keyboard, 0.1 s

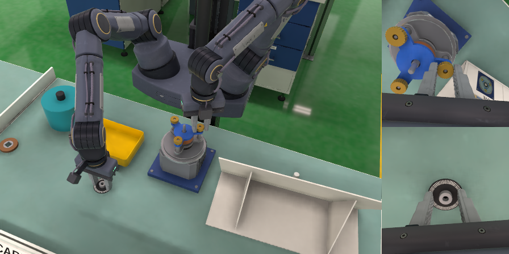R -227 900 571, 0 100 1, -94 0 35, 36. L 60 740 667, 0 100 1, 98 0 20, 23. Base. Camera 916, 3 74 67, 100 -4 0

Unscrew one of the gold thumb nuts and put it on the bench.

L> a1 q11 x23
